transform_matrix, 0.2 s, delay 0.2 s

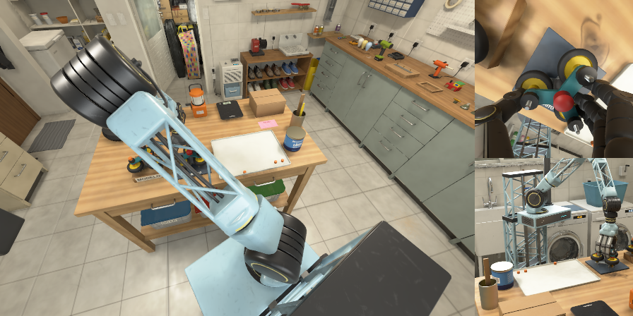R 696 15 971, 0 -4 -100, 20 -98 4, 80, tips 0 -63 175, 30 58 178, 0 39 179, -30 56 178. Camera 5 160 1713, 54 -37 -76, -56 -83 0
matrix: 0.979 0.205 -0.002 0.696 0.205 -0.978 -0.039 0.015 -0.010 0.038 -0.999 0.971; gripper: 0.080; thumb: 0.000 -0.063 0.175; index: 0.030 0.058 0.178; middle: 0.000 0.039 0.179; ring: -0.030 0.056 0.178

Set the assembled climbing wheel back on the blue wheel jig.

matrix: 0.979 0.205 0.001 0.696 0.205 -0.978 -0.043 0.014 -0.008 0.042 -0.999 0.967; gripper: 0.065; thumb: 0.000 -0.037 0.174; index: 0.030 0.043 0.178; middle: 0.000 0.025 0.176; ring: -0.030 0.042 0.178
